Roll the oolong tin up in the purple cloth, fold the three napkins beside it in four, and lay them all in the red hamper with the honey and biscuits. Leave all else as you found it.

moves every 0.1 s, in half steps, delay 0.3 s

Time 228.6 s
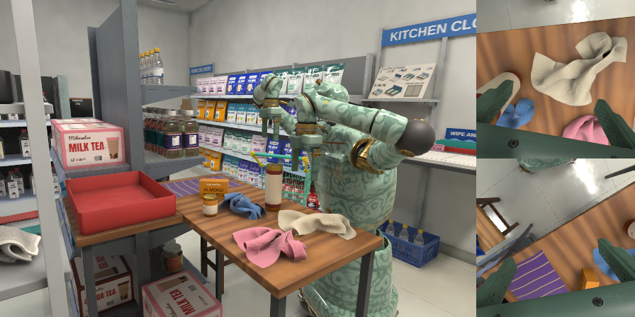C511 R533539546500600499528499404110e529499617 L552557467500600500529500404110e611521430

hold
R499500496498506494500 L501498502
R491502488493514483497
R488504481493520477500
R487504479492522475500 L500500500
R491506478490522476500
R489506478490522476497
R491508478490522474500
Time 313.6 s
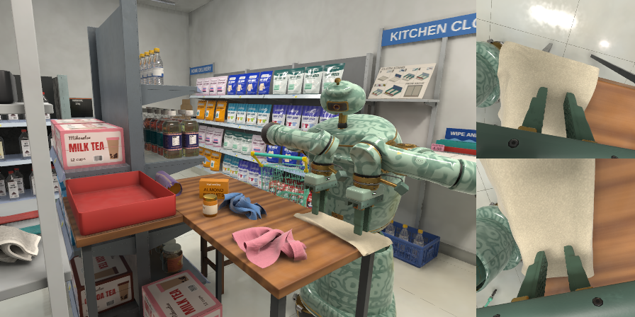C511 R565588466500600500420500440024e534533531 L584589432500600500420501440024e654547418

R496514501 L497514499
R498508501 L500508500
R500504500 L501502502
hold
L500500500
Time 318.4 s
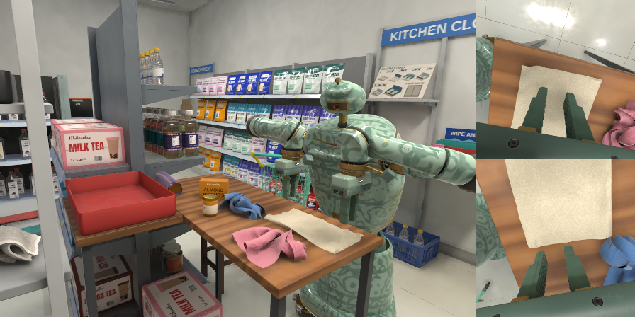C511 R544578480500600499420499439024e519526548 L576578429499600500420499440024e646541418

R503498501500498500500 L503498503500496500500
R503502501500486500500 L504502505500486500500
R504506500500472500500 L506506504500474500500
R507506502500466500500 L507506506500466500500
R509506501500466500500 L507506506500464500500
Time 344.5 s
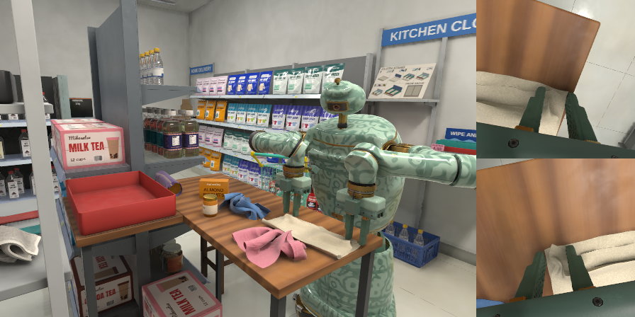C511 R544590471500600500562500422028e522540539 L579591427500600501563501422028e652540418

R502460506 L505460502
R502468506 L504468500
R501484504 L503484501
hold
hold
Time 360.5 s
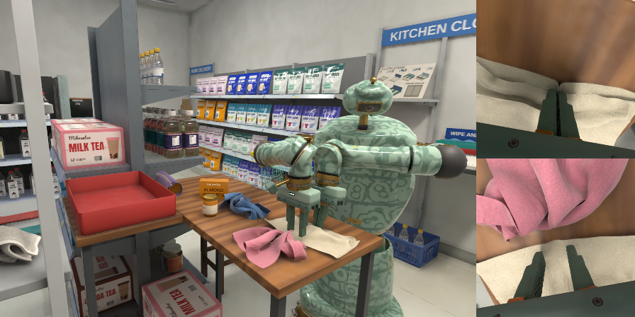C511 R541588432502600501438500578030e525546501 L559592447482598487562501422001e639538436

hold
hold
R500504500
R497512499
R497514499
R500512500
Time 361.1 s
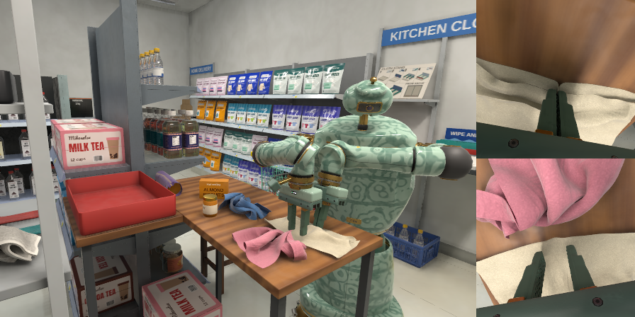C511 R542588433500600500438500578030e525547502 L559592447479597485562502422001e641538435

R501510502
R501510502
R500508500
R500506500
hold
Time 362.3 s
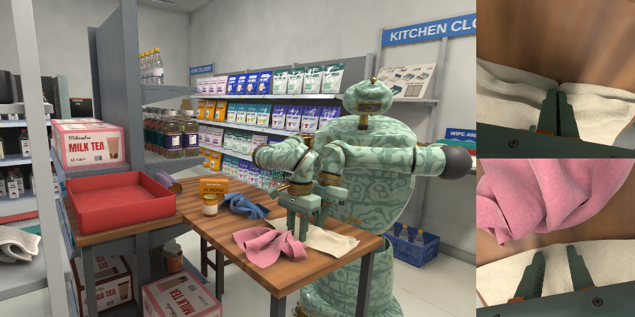C511 R541593432500600500438500578030e524549502 L559592447479597485562502422001e641538435

R501502502500500500494
hold
hold
hold
R500502500500500500494
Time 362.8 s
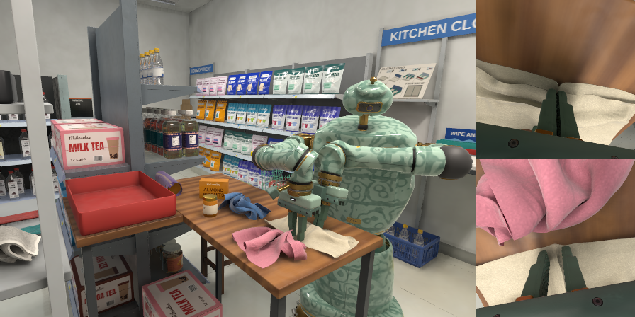C511 R541593432500600500438500578018e524549502 L559592447479597485562502422001e641538435

hold
hold
hold
R501502502500500500494
R501502502500500500494
hold
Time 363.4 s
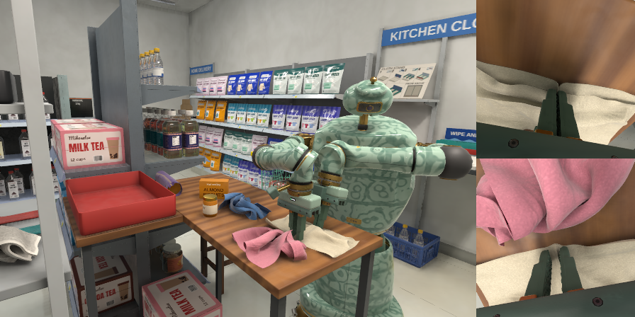C511 R541593432500600500438500578013e524549502 L559592447479597485562502422001e641538435

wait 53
R500494500 L500492500
R500486500 L500486500
R501478502500500500495 L501480502
R501472502 L501476504
R501466502 L501470502
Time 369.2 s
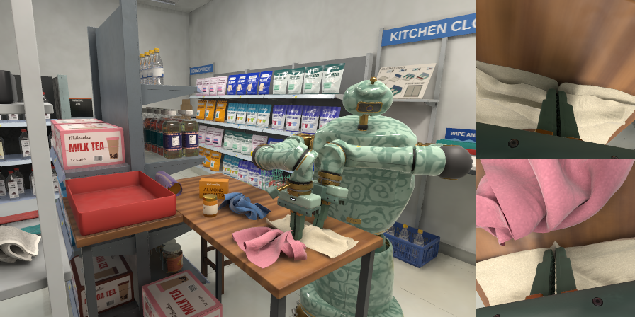C511 R541592432500600500438500578004e524549502 L559590447479597485562502422001e641537435

R501460502 L500464500
R501452502 L501458502
R500448500 L501452502
R500448500501500502500 L501450502
R501448502 L501450502
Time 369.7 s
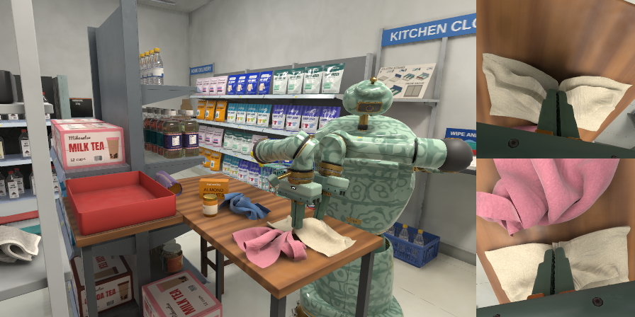C511 R541583432501600500438500578002e525544502 L559583447479597485562502422001e641533436

R501452502 L501454502
R501454502 L501456502
R500456500 L503456501
R500456500 L503458501
R501458502 L500458500
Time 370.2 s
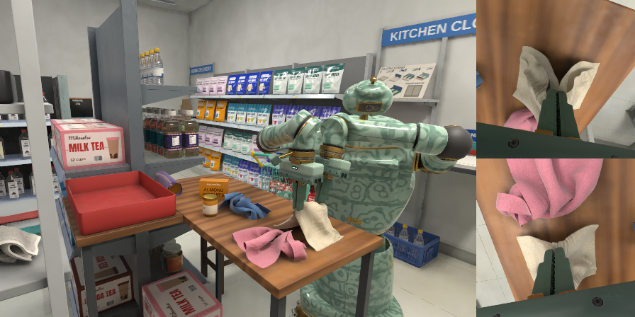C511 R541569432500600500438500578002e528533501 L559569447479597485562502422001e641524438

R501458502 L501458502
R501460502 L501458502
R500464500 L501462502
R500478500 L501476502
R501492502
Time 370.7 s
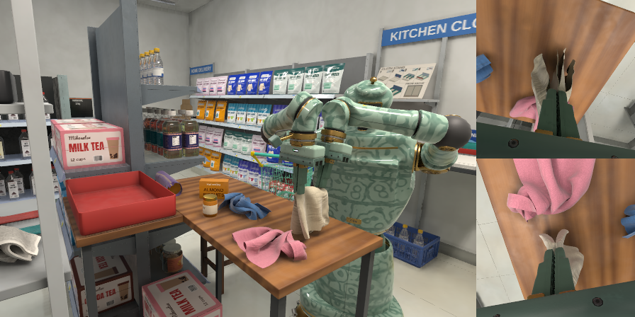C511 R541559432500600500438500578002e531527501 L559560447479597485562501422001e641519440

hold
hold
hold
hold
hold
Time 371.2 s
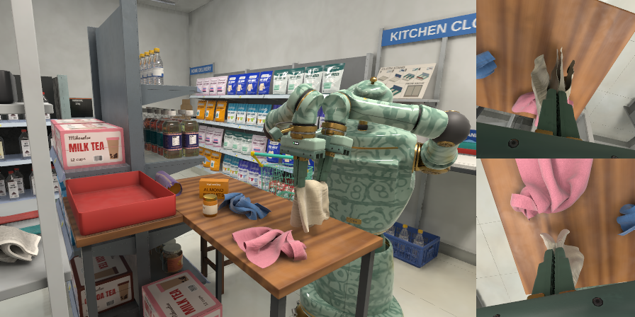C511 R541555432500600500438500578002e534523501 L559556447479597485562501422001e641516442

hold
hold
hold
hold
hold
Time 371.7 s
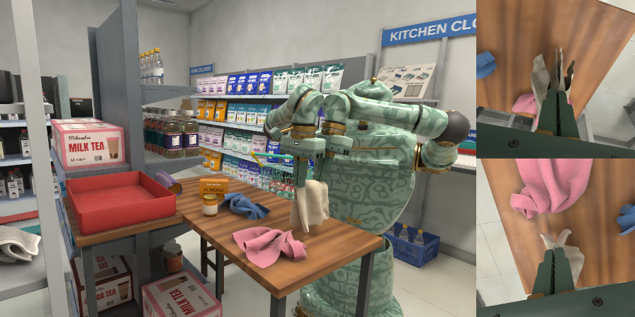C511 R541555432500600500438500578002e534523501 L559556447479597485562501422001e641516442

hold
hold
hold
hold
R500482504501508497500 L504482500501508497500
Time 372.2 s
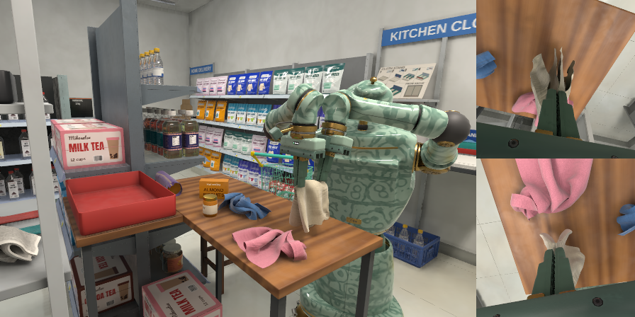C511 R541555432500600500438500578002e534523501 L559556447479597485562501422001e641516442

R497468510502518495500 L506468500502518495500
R499464513504520494500 L508462499503520492500
R499468513504520494500 L508466499503520492500
R499470513504520494500 L507472497503520492500
R499474513504522494500 L510474498502520493500
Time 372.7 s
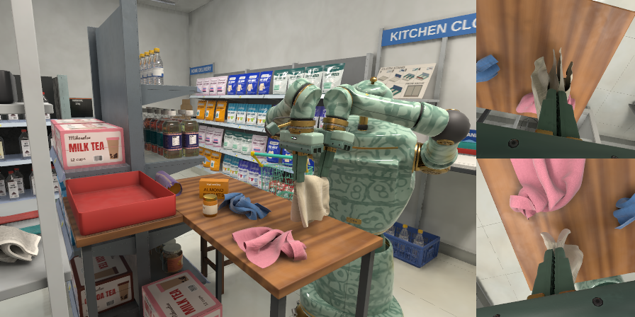C511 R541550434503600502446501584002e535520501 L560550447481597489554501416001e641515443

R501476514498524494500 L511476500495524493500
R505480517490526496500 L513478499490528496500
R509482522486528497500 L515480500486528497500
R514482525485530495500 L522482502485528495500
R522482528485528495500e452510532 L527484504485528495500
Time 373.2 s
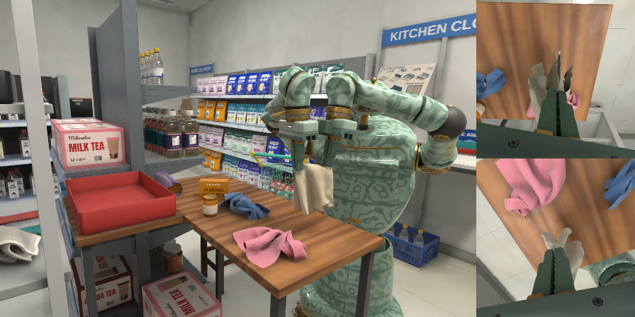C511 R541544437508600501462503593002e535517502 L562544446484598491537497407001e640513444

R525484531488528496500e459510531 L529484508488528496500e521500487
R529488536488528496500e464514527 L532488509488528496500
R527492535488528496500 L531492507488526496500
R518494523492516497500 L519494505492518497500
hold
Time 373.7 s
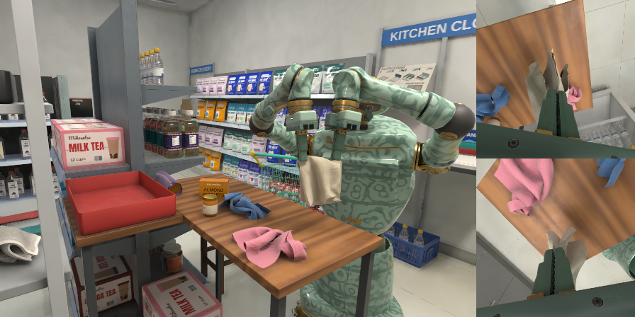C511 R546540445509598483491517598002e519522513 L570540447483597482509483402001e646512442

L501500502
L501500502
hold
B500500495
B500500486
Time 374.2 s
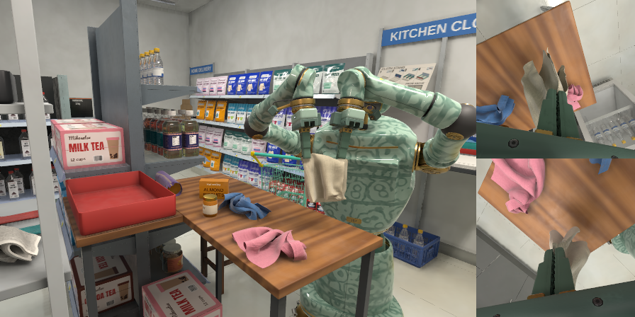C511 R548539447509597480499520598002e517523514 L572539448483596480501480402001e647512441

B500500476
B500500466
B500500456
B500500447
B500500439
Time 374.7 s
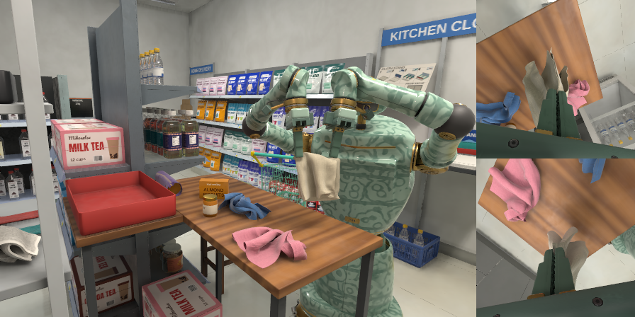C511 R542539452508598479504520598002e515523519 L566539452482596481496480402001e643512441

B500500433
B500500429
R501498502500502500500 B500500423
B500500420
B500500419
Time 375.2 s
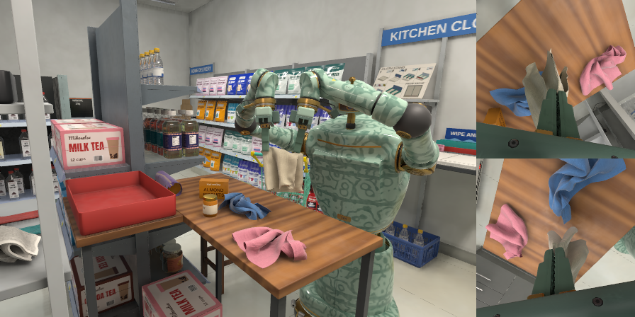C511 R520539477503597478525521595002e508523546 L543539471478596485475480405001e617512444

B500500419
B500500420
B500500423
B500500426
B500500431
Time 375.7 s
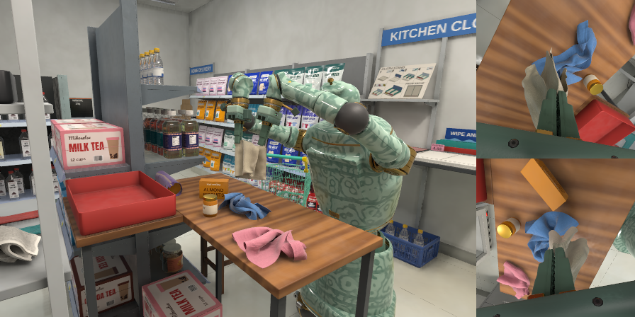C511 R498539518497597478552521583002e508523587 L519539505475596492448480417001e582512457

B500500437
B500500445
B500500454
B500500463
B500500473
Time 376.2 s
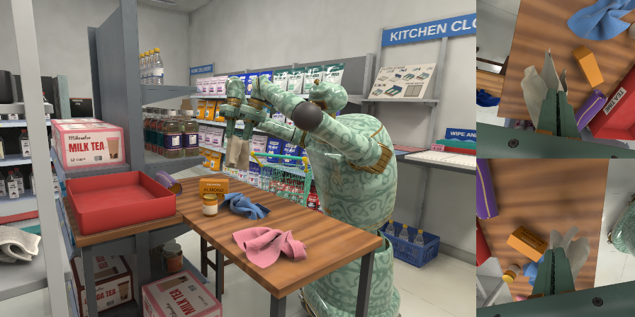C511 R490539560491597480573521565002e520523627 L506539542473596499427479435001e551512481

B500500482
hold
hold
hold
B500500500
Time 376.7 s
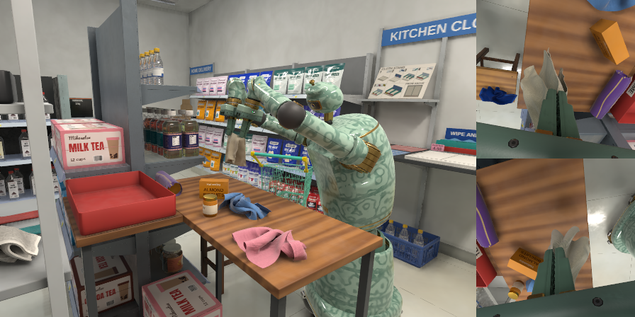C511 R490539574489597481579521558002e526523638 L505539555473596502422479441001e544512489

hold
hold
hold
hold
hold
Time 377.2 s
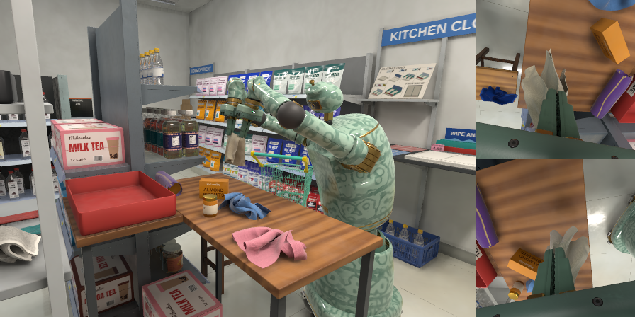C511 R490539573489597481579521558002e526523638 L505539554473596502422480441001e544512490

hold
hold
hold
hold
hold
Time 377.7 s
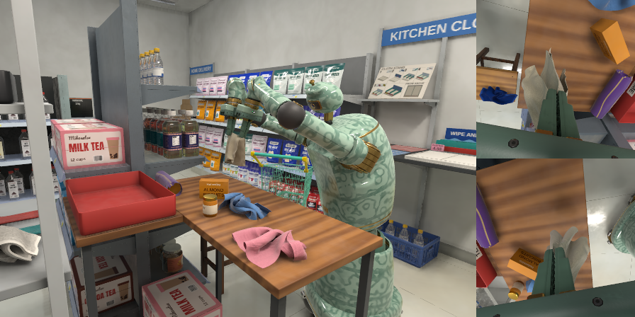C511 R490539573489597481579520558002e526523638 L505539554473596502422480441001e544512490

hold
hold
hold
hold
hold
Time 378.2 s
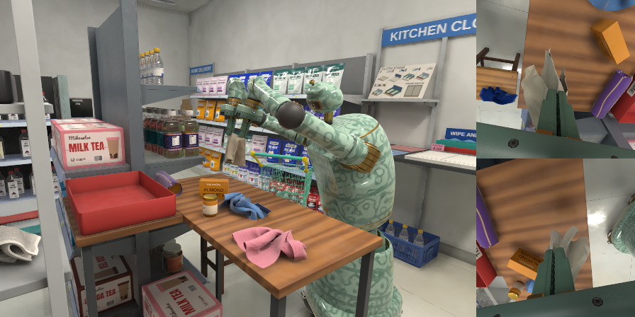C511 R490539573489597481579520558002e526523638 L505539554473596502422480441001e544512490

hold
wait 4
R503518514 L503518512
R506536526499502503500 L501538523499502503500
R503544529497502503500 L498546529497504503500
R500542526497502503500 L496542523497504503500
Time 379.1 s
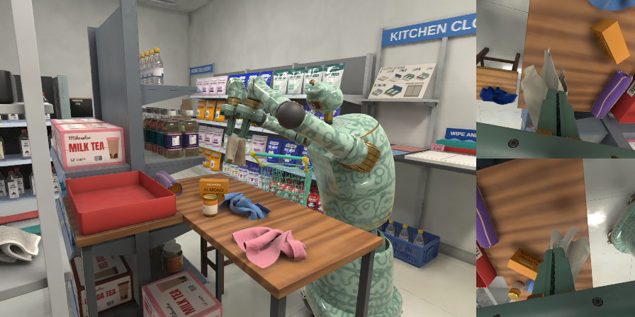C511 R490539574489597481578521558002e526523638 L505540555473596502422479441001e544512490

R497538520497502503500 L496538517497502503500
R496536517499504503500 L495538515497502503500
R494536513499504503500 L494536513
R495534509499502503500 L493534509499502503500
R493532505 L491532506
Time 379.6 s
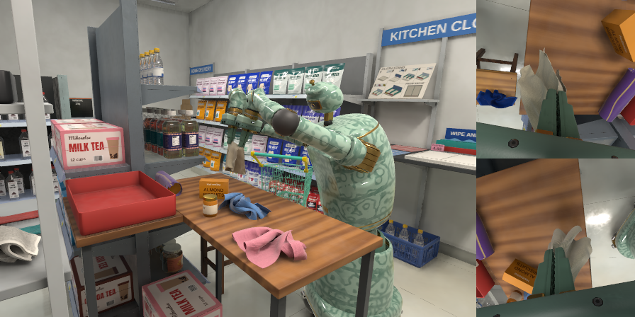C511 R490551580485597479579524556002e526533647 L504551561471596500421476444001e541518493

R488530503 L488530503
R481528497 L483528496e490532497
R477526492 L477528492
R475526486 L475526486
R475524486 L475524486
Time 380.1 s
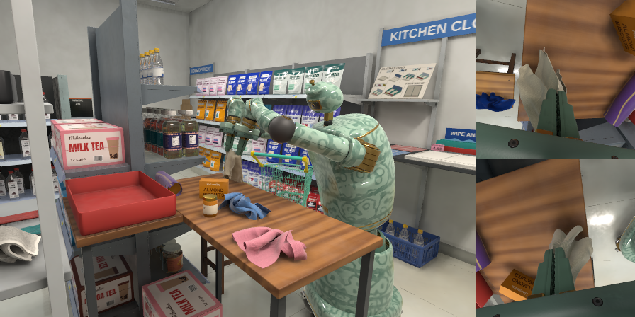C511 R487561582484596479579525555002e525541650 L500561562469595500421474445001e537526495

R477524485 L477522485
R479524485 L479524485
R478522483 L478522483
R478520483 L477522481
R478520483 L478520483
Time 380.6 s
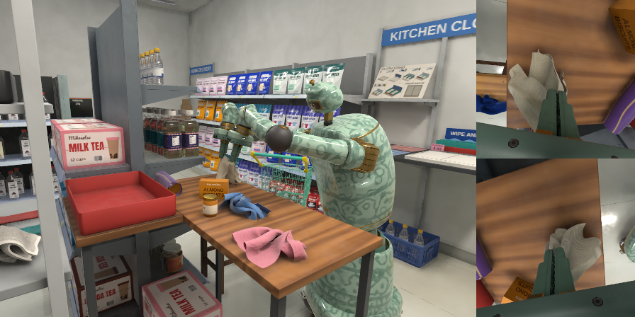C511 R480568578484596479579525555002e524544647 L494568559470595500421475445001e536532493

R476522484 L478522483
R476520484 L478520483
R478520483 L478520483
R478520483 L478520483500502500500
R479522485500500500500 L479522485
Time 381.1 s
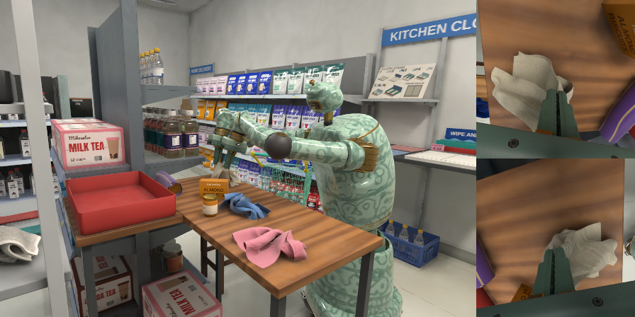C511 R473574574484596479580525555002e522547639 L487575554470595500421475445001e535539491

R479522485501500497500 L479522485502500499500
R479520485 L479522485503500497500
R479520485502500499500 L481520484
R479520485502500499500 L481520486501500497500
R481518486501502497500 L481518486501500497500
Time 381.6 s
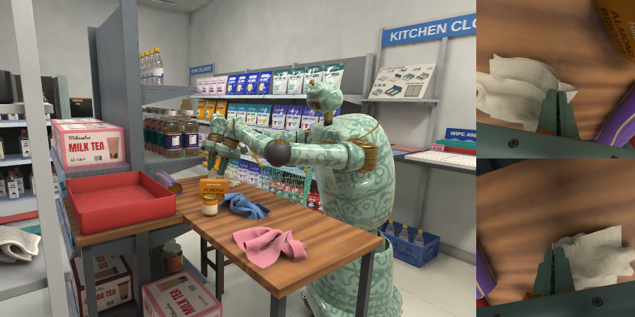C511 R467581569486597479580523555002e521549632 L481581550471596501420477445001e535545489

R482516488503502497500 L482518488503500497500
R484514487503500497500 L484516487
R484514487503500497500 L487514488503500497500
R486514491503500497500 L487512490505500496500
R486512491505500496500 L487512490505500496500
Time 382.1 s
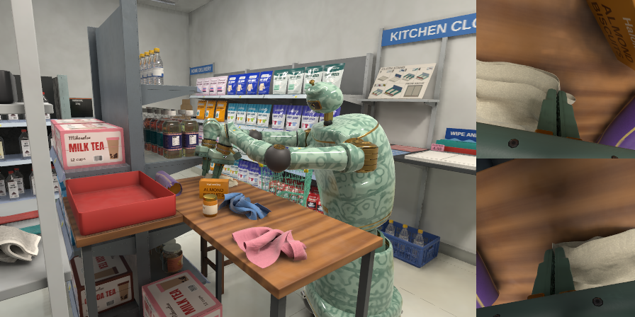C511 R462586565489598482581519556002e520549623 L475586546474597503419480444001e535549489

R487510490505500496500 L487512490502500495500
R490508491 L490510491502500495500
R495504498502500499500
R498500501 L500500500
hold
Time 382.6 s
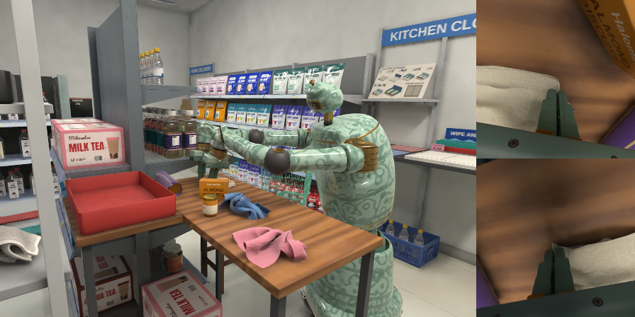C511 R458590563493599484581514556002e521547611 L472590543479598506419486444001e535551491

hold
R508482503 L506480504
R514462507499500503500 L512462508499500503500
R518452512 L518452512
R520454513499500503500 L520452512497500503500
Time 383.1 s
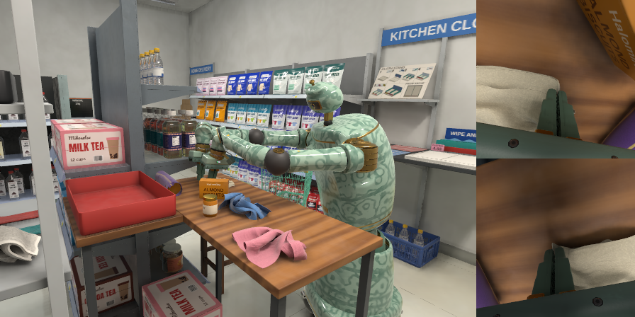C511 R458589563494599485581514556002e521546611 L472589543479598506419486444001e535550491

R520456513499500503500 L520454512
R521454515496500501500 L522454513498500501500
R524448516 L524450516499500503500
R526444518498500501500 L526446518
R529442519e503480529 L529440519498500501500
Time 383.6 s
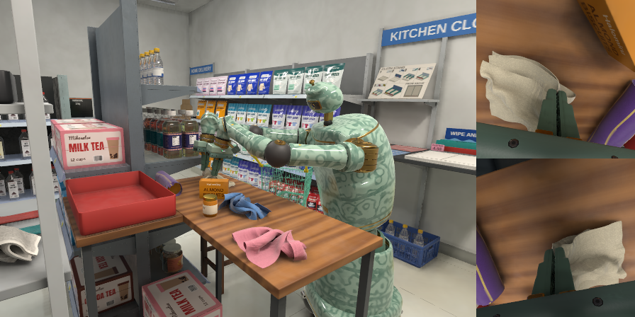C511 R462578566491598484581517556002e521543619 L476578546476597505419483444001e535544490

R532440520499500503500 L530438520498500501500
R533444523 L533442523
R535448523 L536450525499500503500
R536462525500500500500 L535462523
R538474526 L537474524498500501500
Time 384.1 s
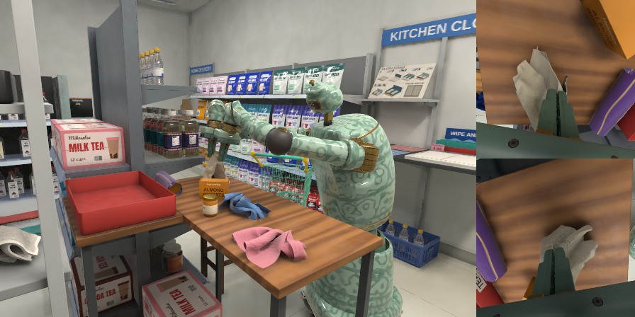C511 R469563571489598482581520556002e521537629 L483563551475597504419481444001e536534492

R542488529 L542486529e504486509
R547496531501500497500 L545496532501502497500
R550500534502500495500 L550500534503502497500
R553500537 L553500537503500497500
R557500540502500495500 L557498540502500495500
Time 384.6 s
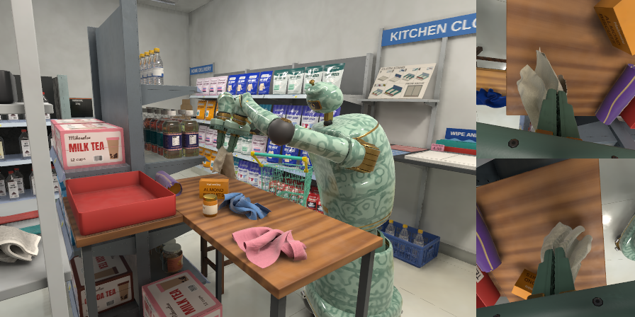C511 R481555579488598482580520556002e524534642 L494556559474596503419480444001e538525494

R559500539 L557498540502500495500
R553500537502500495500 L553498535
R549500532502500495500 L549500532503500497500
R538498526503500497500 L538498526503500497500
R530500520503500497500 L529500519503500497500
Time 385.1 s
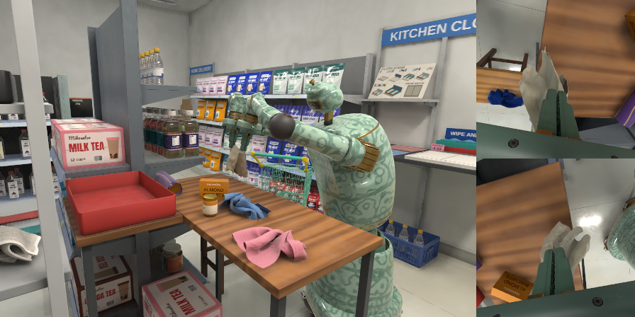C511 R495555589491598483581517556002e528536655 L509556569476597505419483444001e539521498

R520504513502500495500 L520504513502500495500
R516512509502500495500 L514512509
R512522508503500497500 L512522508501500497500
R511530506503500497500 L511530506503500497500e489528500
R509538505 L509538505
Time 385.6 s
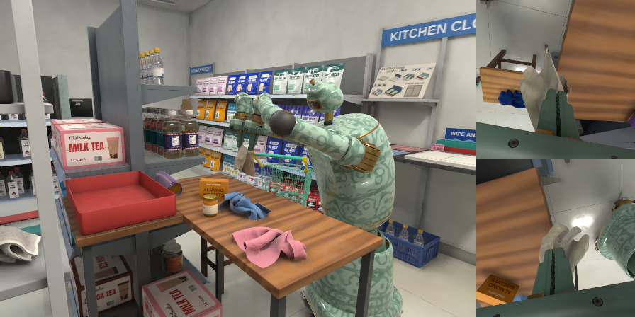C511 R502556593494599485582513556002e530536660 L516557574480598507419487443001e539519500

R506544504501500497500 L505546502503500497500
R506548504503500497500 L506550504
R507548502 L505548502501502497500
R504530500 L504530500
L502510499502500499500
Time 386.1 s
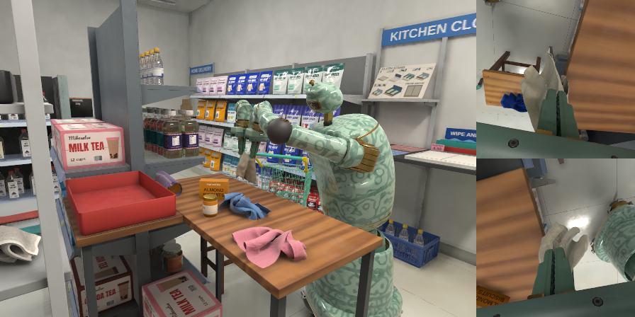C511 R504566595497599487582510556002e531542662 L518567575482598509418490443001e537526500

R502498499
hold
hold
hold
hold
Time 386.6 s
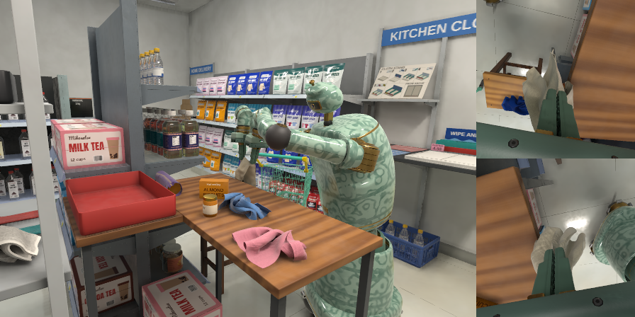C511 R505572595497599488582509557002e531546663 L518572575483598510418491443001e536531499

hold
L503498501
hold
hold
hold
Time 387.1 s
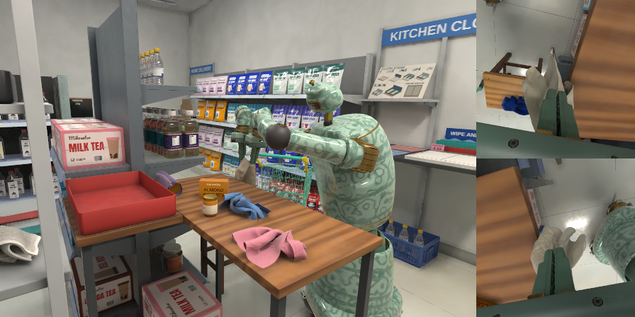C511 R505572595497599488582509557002e531546663 L518572575483598510418491443001e536531499

hold
hold
hold
hold
hold
hold
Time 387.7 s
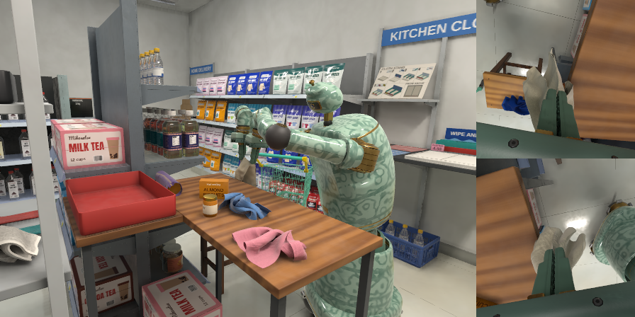C511 R505572595497599488582509557002e531546663 L518572576483598510418491443001e536531499

hold
R512506508e505514507 L511506506
R521512515 L522512513
R523516515 L523516515
R517518510 L515518511
R508522503 L506522504
R500524500 L502526499
R497528497 L499528496e494530496
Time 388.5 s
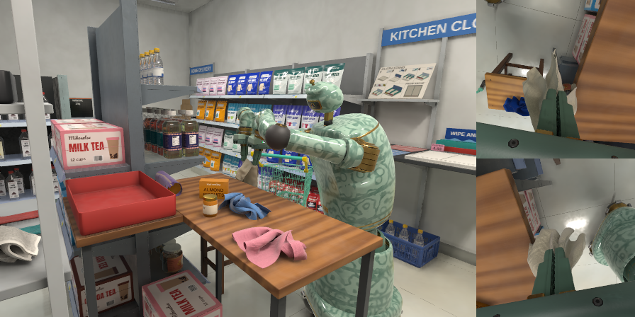C511 R508575597497599488582509557002e533550666 L522575578483598510418491443001e535532501

R494528496 L494528496
R493526494 L493526494
R493520494 L493520492
R490514491498500501500 L489514489498500501500
R485510489 L485510489
